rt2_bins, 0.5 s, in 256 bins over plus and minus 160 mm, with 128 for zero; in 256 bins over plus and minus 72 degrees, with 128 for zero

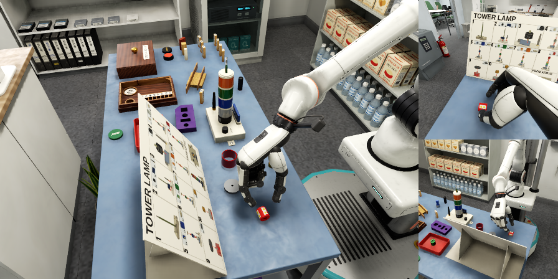R 575 95 70, -3 50 -87, 99 -11 -10, 24, tips 22 35 177, 21 99 178, 9 62 105, -14 57 93, -31 55 85. Base. Camera 806 457 710, -16 -68 -71, -97 25 -2

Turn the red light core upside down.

0 129 124 125 135 119 144 210 128 128 128 128 128 128 128 128 128 128 128 128 128 128 128 128 128 128
